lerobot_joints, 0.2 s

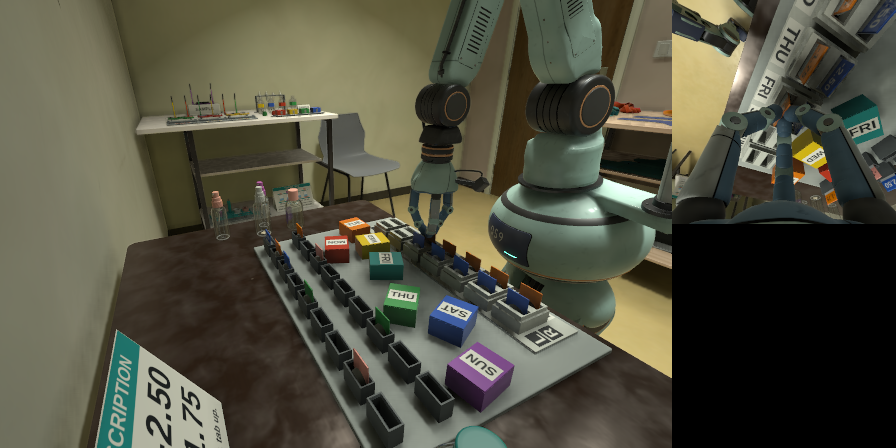R joints -8 15 140 -5 17 0, 294 45 70, 1 0 -100, 98 22 1, 1, tips 0 -10 147, 7 4 146, -6 4 147. Torso joints 287. Base. Camera 607 656 376, -17 -90 -40, -98 19 -3
{"j1.pos": -8.4, "j2.pos": 14.6, "j3.pos": 140.4, "j4.pos": -4.5, "j5.pos": 17.4, "j6.pos": 0.1, "grip.pos": 1, "thumb_x.pos": 0.0, "thumb_y.pos": -10.4, "thumb_z.pos": 146.8, "index_x.pos": 6.6, "index_y.pos": 4.4, "index_z.pos": 146.3, "middle_x.pos": -6.4, "middle_y.pos": 4.1, "middle_z.pos": 146.7, "t1.pos": 287.1, "forward.pos": 0.0, "left.pos": 0.0, "turn_left.pos": 0.0}

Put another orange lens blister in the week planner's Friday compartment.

{"j1.pos": -8.4, "j2.pos": 13.8, "j3.pos": 140.4, "j4.pos": -4.3, "j5.pos": 18.2, "j6.pos": 0.0, "grip.pos": 6, "thumb_x.pos": 0.0, "thumb_y.pos": -14.4, "thumb_z.pos": 146.8, "index_x.pos": 10.1, "index_y.pos": 6.5, "index_z.pos": 146.3, "middle_x.pos": -9.9, "middle_y.pos": 6.1, "middle_z.pos": 146.7, "t1.pos": 287.1, "forward.pos": 0.0, "left.pos": 0.0, "turn_left.pos": 0.0}
